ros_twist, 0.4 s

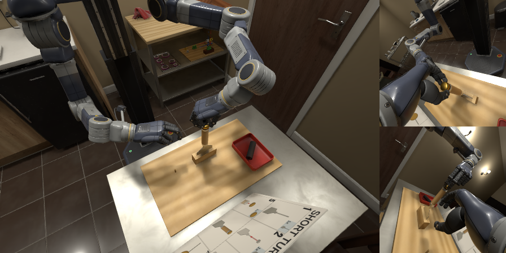R 486 11 976, 24 52 -82, 35 74 57, 44, tips 15 17 125, 24 76 126, 6 76 126, -10 40 66, -21 39 60. L 533 126 1039, 0 -1 -100, 63 78 -1, 20, tips 15 -30 124, 24 -64 125, 5 -65 125, -10 -42 56, -22 -42 51. Base. Camera 858 -103 1521, -56 28 -78, 49 87 -4

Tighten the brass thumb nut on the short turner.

right_twist: {linear: {x: 0.001, y: -0.001, z: 0.000}, angular: {x: 0.00, y: 0.00, z: 0.00}}
right_gripper: {position: 0.045}
right_thumb: {thumb_x: 0.000, thumb_y: 0.000, thumb_z: 0.000}
right_index: {index_x: 0.000, index_y: 0.000, index_z: 0.000}
right_middle: {middle_x: 0.000, middle_y: 0.000, middle_z: 0.000}
right_ring: {ring_x: 0.000, ring_y: 0.000, ring_z: 0.000}
right_little: {little_x: 0.000, little_y: 0.000, little_z: 0.000}
left_twist: {linear: {x: 0.000, y: 0.000, z: 0.002}, angular: {x: 0.01, y: 0.01, z: -0.34}}
left_gripper: {position: 0.005}
left_thumb: {thumb_x: -0.004, thumb_y: 0.002, thumb_z: 0.000}
left_index: {index_x: -0.001, index_y: 0.003, index_z: -0.003}
left_middle: {middle_x: 0.002, middle_y: 0.001, middle_z: 0.000}
left_ring: {ring_x: 0.000, ring_y: 0.000, ring_z: 0.000}
left_little: {little_x: 0.000, little_y: 0.000, little_z: 0.000}
cmd_vel: {linear: {x: 0.000, y: 0.000}, angular: {z: 0.000}}
